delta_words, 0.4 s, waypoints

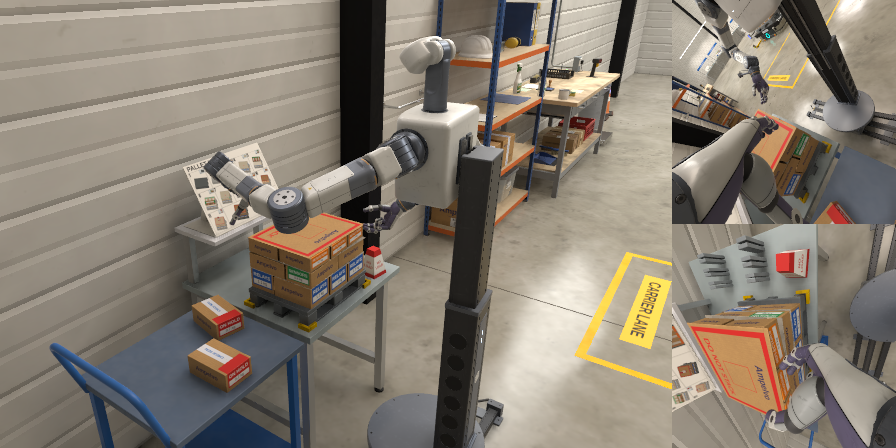R 111 849 1927, -99 4 -11, 2 98 21, 62, tips 14 9 124, 24 85 125, 6 85 125, -10 40 66, -21 39 60. L -263 714 1612, -7 99 10, -90 -2 -44, 96, tips 15 28 114, 21 -121 114, 4 -122 115, -13 -122 112, -28 -118 91. Base. Camera 1202, 0 41 91, 100 1 0

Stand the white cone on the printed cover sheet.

R right 18 up 20 away 98 tipaway 14 ccw 25 tipleft 4 open 1t500500500i500500500m500500500r500500500l500500500 L right 0t500499500i500500500m500500500r500500500l500500500 B500500500
